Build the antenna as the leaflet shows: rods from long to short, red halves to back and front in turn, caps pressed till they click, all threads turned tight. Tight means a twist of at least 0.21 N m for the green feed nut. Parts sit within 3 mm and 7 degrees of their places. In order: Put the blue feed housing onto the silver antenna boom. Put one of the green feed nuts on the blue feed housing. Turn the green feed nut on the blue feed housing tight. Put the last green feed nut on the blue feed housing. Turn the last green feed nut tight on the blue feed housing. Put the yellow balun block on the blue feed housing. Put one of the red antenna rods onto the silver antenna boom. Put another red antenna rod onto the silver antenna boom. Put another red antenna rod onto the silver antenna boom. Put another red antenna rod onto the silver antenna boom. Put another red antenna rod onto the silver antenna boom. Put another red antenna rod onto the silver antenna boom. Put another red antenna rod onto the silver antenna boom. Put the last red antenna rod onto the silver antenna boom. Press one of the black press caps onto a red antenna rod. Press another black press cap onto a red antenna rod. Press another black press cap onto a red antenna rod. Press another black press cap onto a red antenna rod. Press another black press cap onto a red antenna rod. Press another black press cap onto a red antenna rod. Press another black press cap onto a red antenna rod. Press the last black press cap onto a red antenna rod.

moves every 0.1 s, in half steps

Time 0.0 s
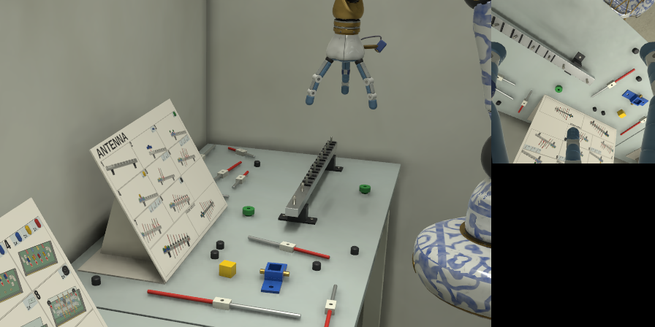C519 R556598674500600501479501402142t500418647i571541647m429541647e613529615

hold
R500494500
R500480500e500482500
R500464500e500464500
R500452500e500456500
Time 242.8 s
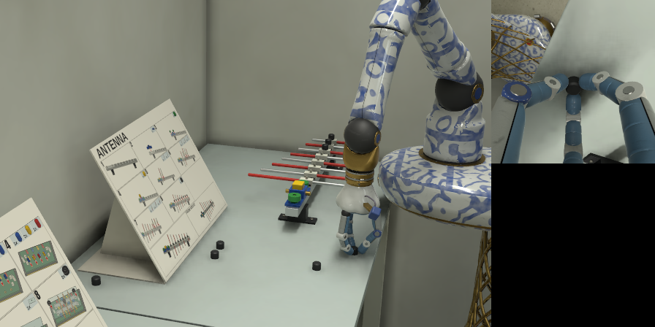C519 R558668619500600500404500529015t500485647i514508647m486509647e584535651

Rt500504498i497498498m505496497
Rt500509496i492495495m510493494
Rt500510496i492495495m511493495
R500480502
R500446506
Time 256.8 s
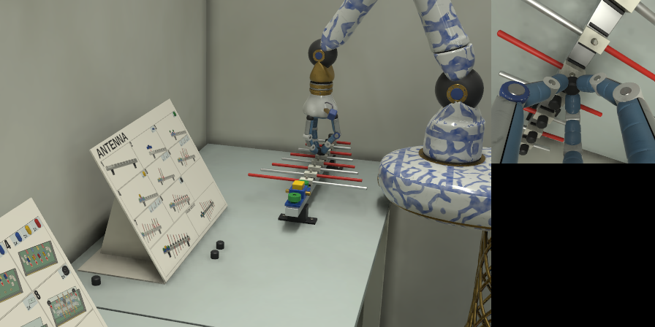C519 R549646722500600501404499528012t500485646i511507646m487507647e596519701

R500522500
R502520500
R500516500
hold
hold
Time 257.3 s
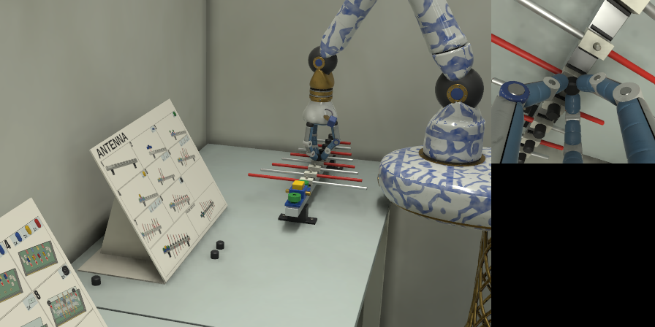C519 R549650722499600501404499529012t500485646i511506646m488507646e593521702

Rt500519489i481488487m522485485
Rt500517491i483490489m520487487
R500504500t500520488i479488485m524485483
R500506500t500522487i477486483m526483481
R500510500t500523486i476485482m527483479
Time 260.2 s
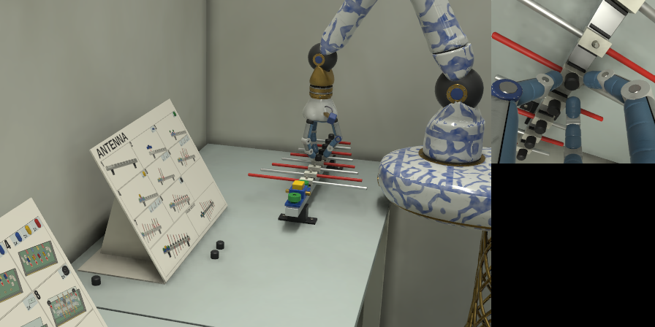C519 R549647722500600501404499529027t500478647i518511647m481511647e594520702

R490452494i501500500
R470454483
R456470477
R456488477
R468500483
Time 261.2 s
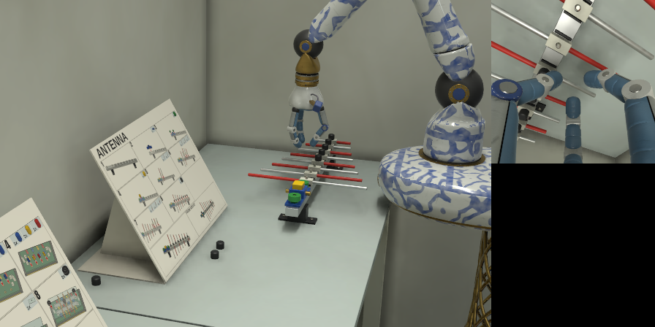C519 R539639717500600501404499529028t500478647i519511647m481511647e595519699

B500506500
R500500498 B501512500
B502519500
B503526500
B504532500
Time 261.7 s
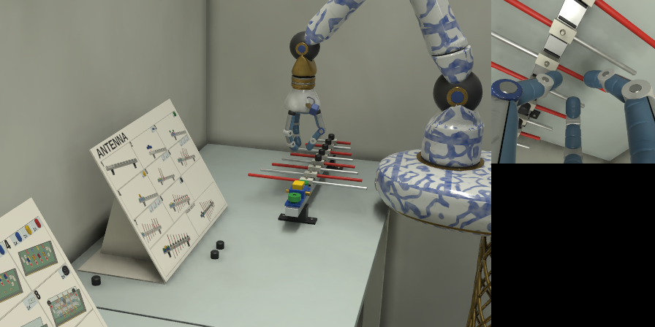C519 R535639708500600501404499529028t500478647i519511647m481511647e592519691

B504537500
B504541500
B505546500
B506550500
B506554500
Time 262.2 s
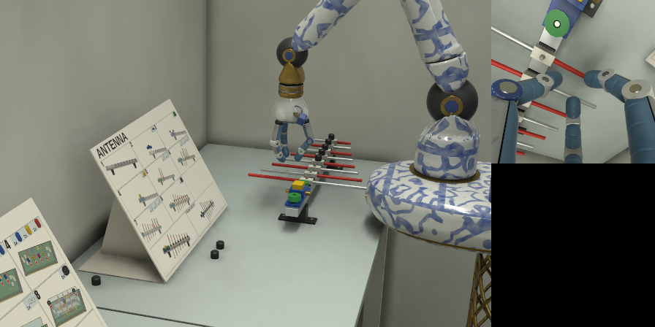C519 R525639685500600501404499529028t500478647i519511647m481511647e583519669

B506556500
B506557500
B507557500
B507558500
B506557500
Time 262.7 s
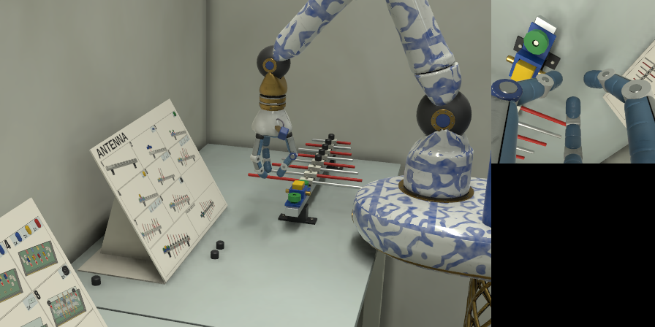C519 R513639656500600501404499529028t500478647i519511647m481511647e571519641

B506555500
B506551500
B505549500
B505545500
B504540500
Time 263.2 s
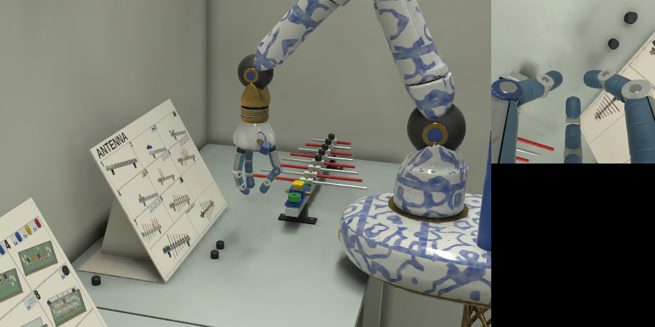C519 R503639631500600501404499529028t500478647i519511647m481511647e560519615

B504534500
B503529500
B502523500
B502517500
B502510500
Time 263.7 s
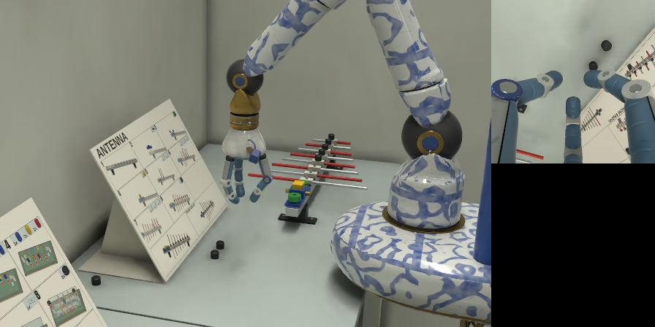C519 R498639620500600501404499529028t500478647i519511647m481511647e554519602

hold
hold
R484514494500488500500
R464530485500476500500
R450542481500466500500
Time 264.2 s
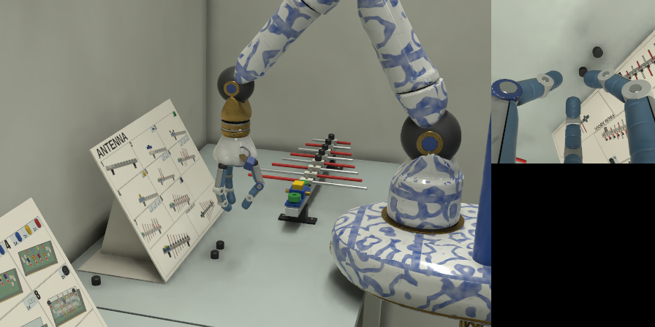C519 R492643617500600501401500517028t500478647i519511647m481511647e549521602

R450544481498462500500
R456538483498468500500
R464530487500476500500
R480518492500486502500
R494506496
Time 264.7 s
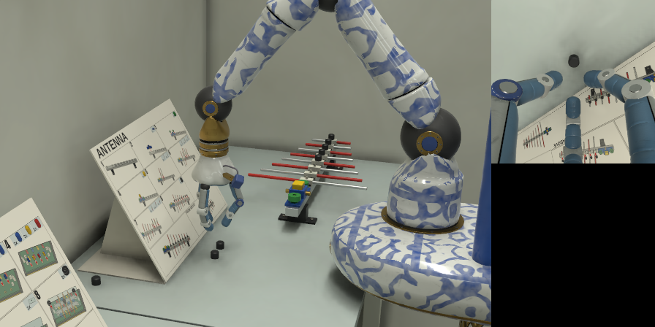C519 R483651614500600500400500494028t500478647i519511647m481511647e538529604

hold
hold
R500524500
R500550500
R500560498
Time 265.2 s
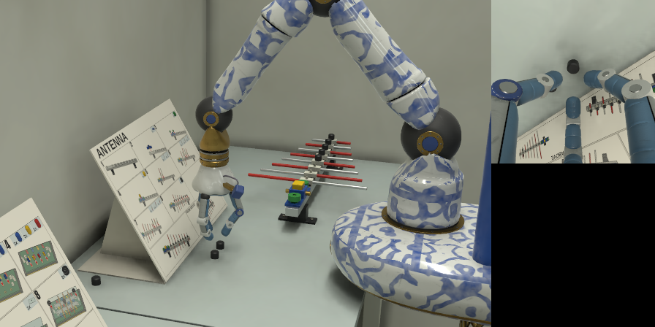C519 R483656614500600500400500494028t500478647i519511647m481511647e535531605

R502558498
R502548500
R500536500
R500518500
hold
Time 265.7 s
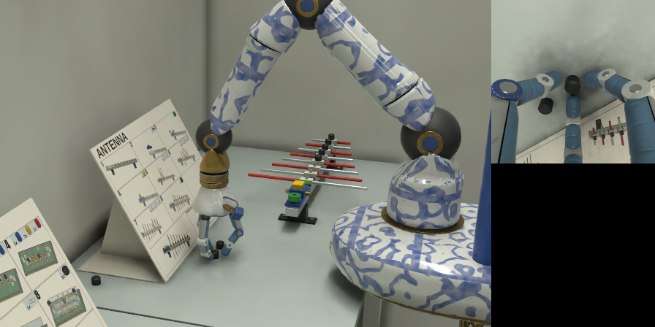C519 R483668613500600500400500494028t500478647i519511647m481511647e528537606

hold
R500500500
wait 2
Rt500505500i496498500m504497500
hold
Rt500505500i496498500m505497500
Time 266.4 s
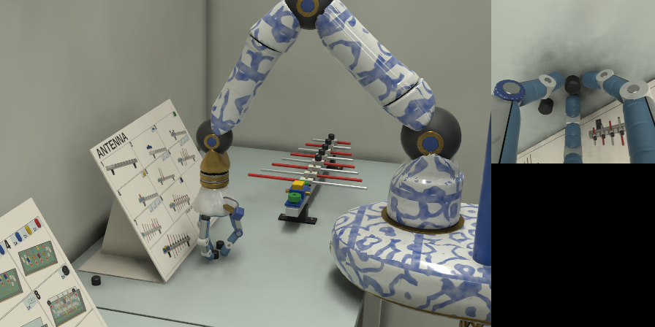C519 R483668613500600500400500494022t500482647i517510647m483509647e528537606

Rt500505500i495497500m505497500
Rt500505500m505497500
Rt500505500i495497500m505497500
Rt500503498i496498497m505498497
Rt500507496i490495494m510495494
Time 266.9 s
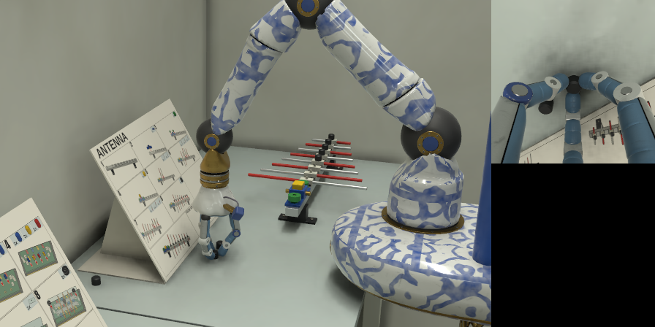C519 R483668613500600500400500494014t500486648i514508648m487507648e528537606

Rt500511494i486492491m514492491
hold
R502480502
R502446506
R515422524500502500500
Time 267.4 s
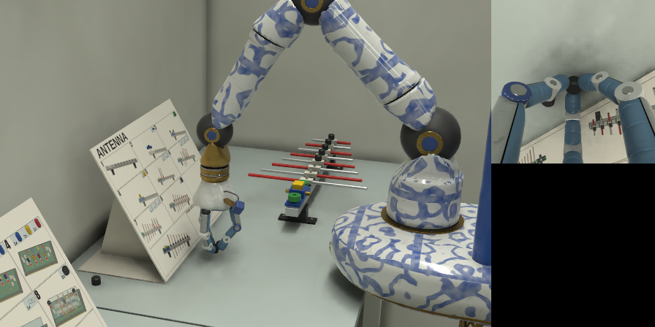C519 R483662614499600500400499494013t500486646i513507646m488507647e531534606

R533418549500504498500
R548432577500506498500
R560456597
R564476605498504500500
R568488609498506500500
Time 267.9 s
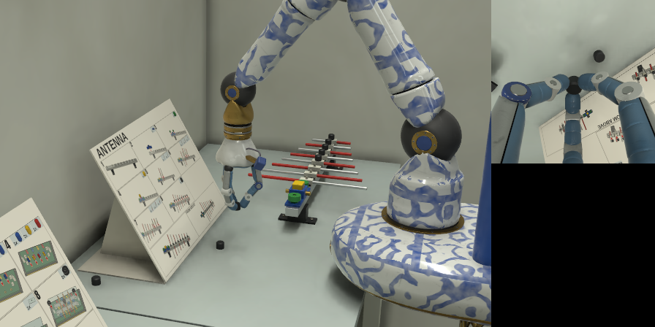C519 R497647635499600500400499498013t500486646i513507646m488507647e548525612

R568492609500506498500
R568492607502506498500
R566492607502506498500
R566492609500506500500
R566494609500506500500
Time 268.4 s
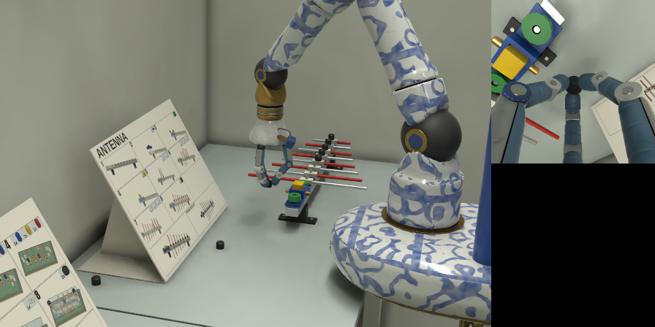C519 R514645662500600500400500503013t500486646i513507646m488507647e556525624

R566494609502506500500
R566492609502506500500
R566492609502506500500
R566494607502506498500
R566494605
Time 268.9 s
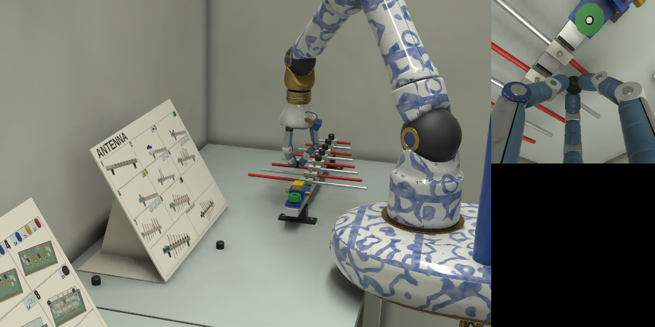C519 R534643694500600500400500509013t500486646i513507646m488507647e562530637

R558494593500504500500
R548494577
R531496549502502500500
R512498522
hold
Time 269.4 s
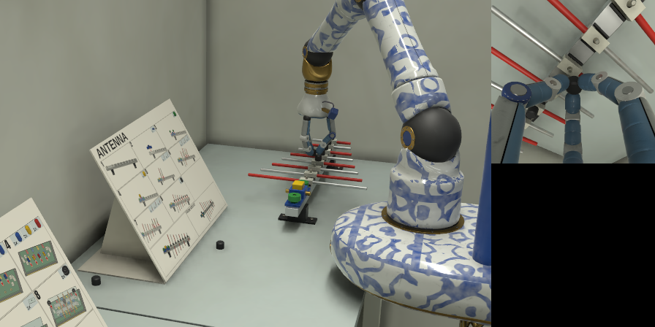C519 R545642711500600499401500512013t500486646i513507646m487507647e566536646

hold
hold
hold
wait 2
R498500498
Ri487493493m514493492
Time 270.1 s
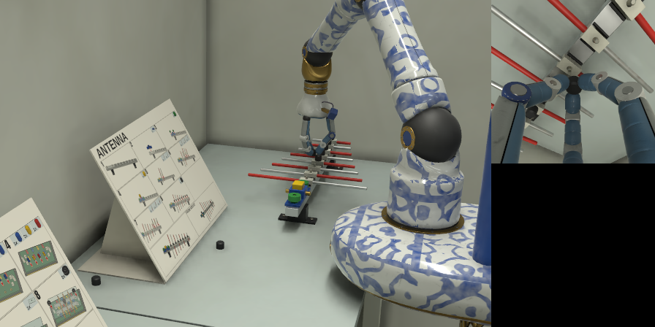C519 R545642711500600500401500512013t500486646i513507646m488507647e566535646

hold
hold
R506510498500500502500t500516491i480489487m521489486
R512522498502500502500t500522487i473485481m528485480
R510524498t500522486i473485480m528485479
R504522500t500521487
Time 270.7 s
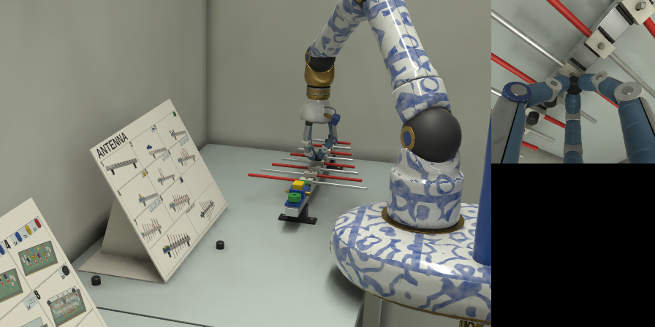C519 R547646711499600501401499512011t500488646i513507646m488507646e567536647

R500522500i473485480
R500520500
R500512498
R498510500
hold
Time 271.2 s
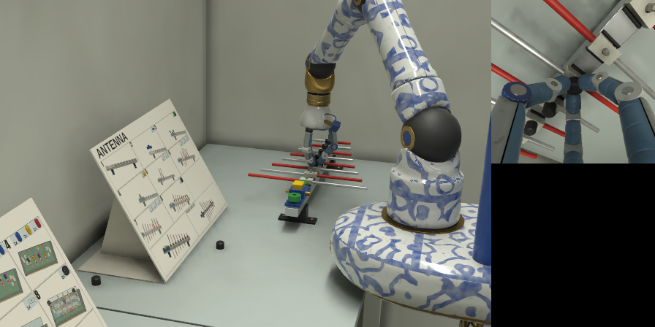C519 R547650711499600501401499512011t500488645i513507646m488507646e566537648

hold
R498506500
R498508500
R498512500
R498514500
R498514500
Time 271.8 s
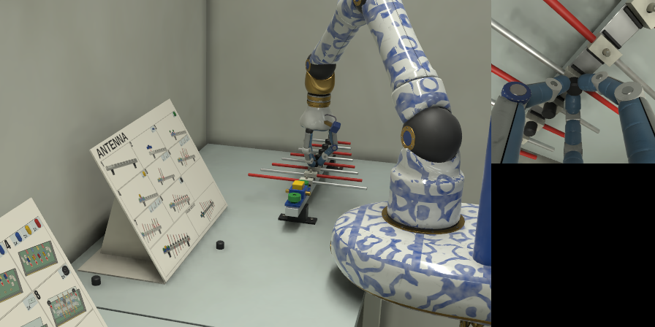C519 R547650711499600501401499512011t500488645i513507645m488507646e566538648

R498512500
R498504500
R498498500
R498494500
R498490500
